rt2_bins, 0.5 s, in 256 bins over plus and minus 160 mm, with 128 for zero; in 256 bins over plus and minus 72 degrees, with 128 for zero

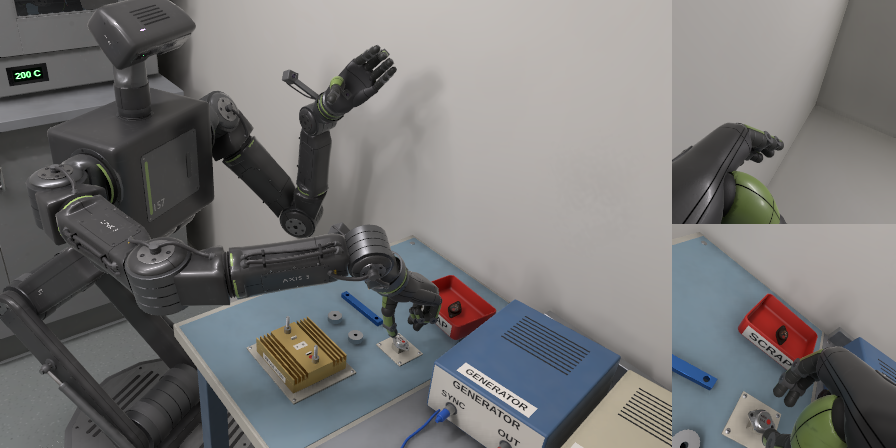R 634 -69 58, 1 1 -100, 49 87 1, 31, tips 15 24 124, 24 71 125, 6 68 125, -10 40 65, -21 39 59. L 419 144 392, 45 -83 33, -49 -53 -69, 96, tips 15 12 123, 21 -106 124, 4 -106 125, -13 -107 122, -28 -104 102. Base. Camera 861 -874 756, -35 78 -52, 90 44 5

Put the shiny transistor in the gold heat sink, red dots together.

0 127 127 126 127 129 130 173 128 126 129 128 129 129 128 129 129 128 128 129 128 128 128 128 128 128 128 128 128 0 128 128 128 128 128 128 128 128 128 128 128 128 128 128 128 128 128 128
